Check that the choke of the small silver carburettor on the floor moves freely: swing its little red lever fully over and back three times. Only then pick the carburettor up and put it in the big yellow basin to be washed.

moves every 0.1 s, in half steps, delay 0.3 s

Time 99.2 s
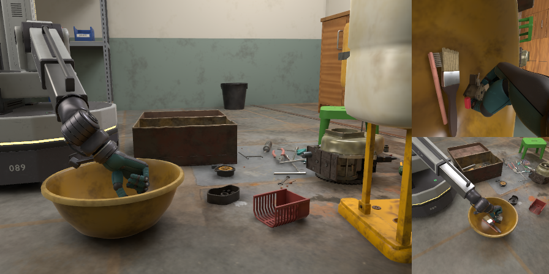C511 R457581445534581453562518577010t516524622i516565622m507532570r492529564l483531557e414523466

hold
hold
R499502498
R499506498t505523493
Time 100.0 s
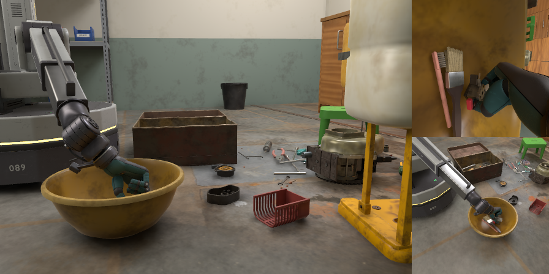C511 R457583446534581453562519577010t514524622i516565622m507532570r492529564l483531557e414524466

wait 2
Rt505521494i502483496
Rt502510498i500492499r500500499
Rt500499500i500499500r500500499
Ri501500500r499500500
Ri501500500r499500500
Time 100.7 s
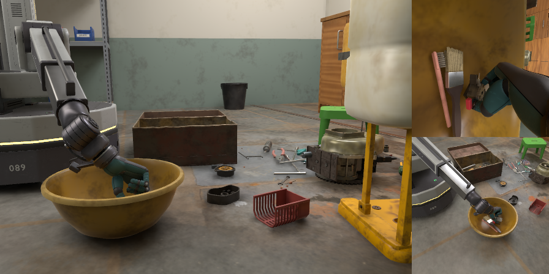C511 R457582446534581453562519577010t515524622i516566623m507532570r492529564l483531557e414524466

Rt501500500i500501500r500500499
Rt501499500i500502500r500500499
Rt501495500i500507500m500500503r500500502l500500502
Rt501491499i500511500r500500503
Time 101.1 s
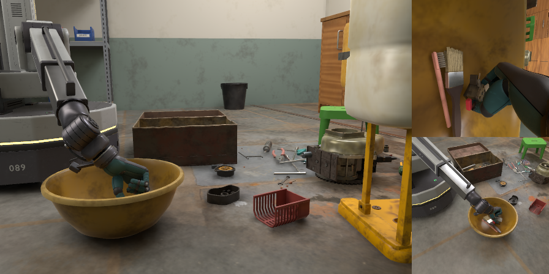C511 R457582446534581453562519577013t514522622i516567623m507532570r492529565l483531557e414524466

Rt501488499i499513500m499502511r499502509l500500508
Rt501489499m499502511l500499508
Rt501492500m499502510r500501506l500501509
Rt501497500m500501503r500501504l500501505
